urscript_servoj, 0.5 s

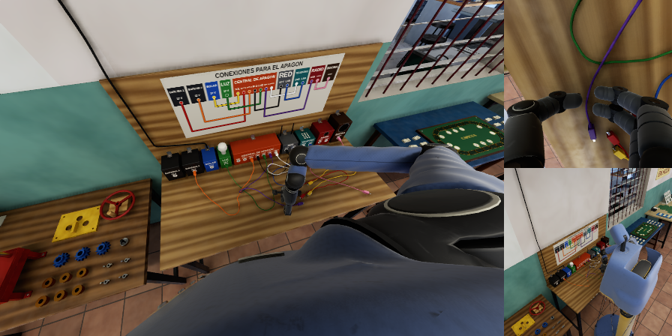R joints 32 62 -66 128 -81 -37 171, 412 -328 21, 0 0 -100, 92 -40 0, 16, tips 0 -20 158, 15 19 160, -15 18 160. Torso joints 873. Base. Head -20 54. Camera 124 -33 878, 55 -20 -81, -34 -94 0
servoj([0.5619, 1.0824, -1.1551, 2.2382, -1.4177, -0.6481, 2.9873])
rq_move(227)
set_thumb([0.000, -0.020, 0.158])
set_index([0.015, 0.019, 0.160])
set_middle([-0.015, 0.018, 0.160])
set_torso([0.873])
set_base([0.000, 0.000, 0.0000])
set_head([-0.3491, 0.9438])

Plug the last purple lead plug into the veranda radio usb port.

servoj([0.5901, 1.0827, -1.2170, 2.2111, -1.3636, -0.6551, 2.9620])
rq_move(229)
set_thumb([0.000, -0.020, 0.159])
set_index([0.015, 0.018, 0.160])
set_base([0.000, 0.000, 0.0002])
